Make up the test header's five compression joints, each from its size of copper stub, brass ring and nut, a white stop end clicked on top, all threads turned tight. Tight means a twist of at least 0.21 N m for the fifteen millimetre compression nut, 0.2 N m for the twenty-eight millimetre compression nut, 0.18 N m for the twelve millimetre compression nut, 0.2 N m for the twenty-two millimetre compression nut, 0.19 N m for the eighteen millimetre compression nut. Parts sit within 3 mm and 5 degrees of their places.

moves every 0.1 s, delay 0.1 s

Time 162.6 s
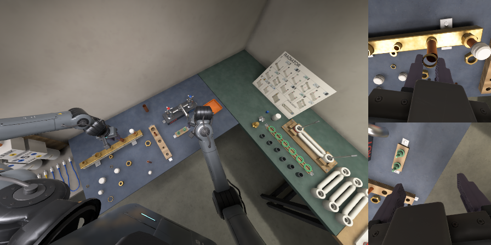C569 R522681308500600500592500462094e542642222 L394698299500600500595500532025e356572267 E522569

hold
L500500500
hold
L500501500500500500500
L500502501
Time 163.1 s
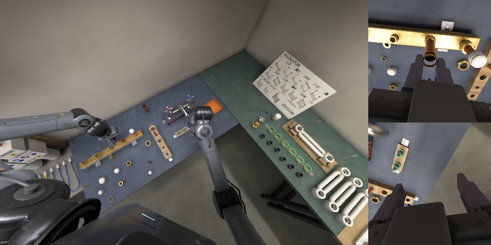C569 R522681308500600500592500462094e542642222 L395699299500600500589500546025e356573268 E522569

L500504501
L500505500
L500505500
L500504500
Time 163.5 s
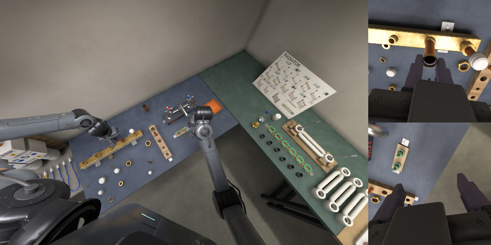C569 R522681308500600500592500462094e542642222 L395700299500600500589500546025e356574268 E522569

L500503500
L500503500
L500504500
L500504500
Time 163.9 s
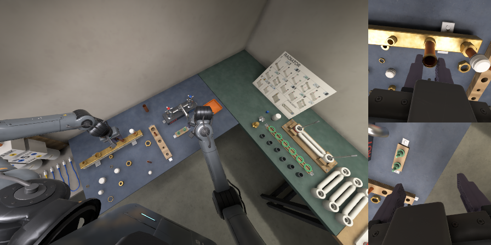C569 R522681308500600500592500462094e542642222 L395702299500600500589500546025e357575268 E522569

L500503500
L500502500
hold
hold
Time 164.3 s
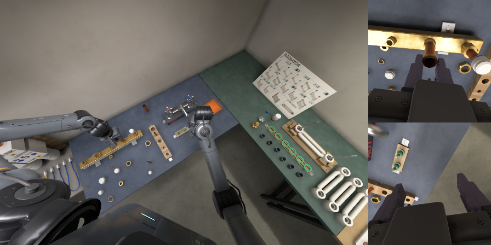C569 R522681308500600500592500462094e542642222 L395703299500600500589500546025e357576269 E522569

hold
L500508500
L500518500
L500526500e507516508
L500528500
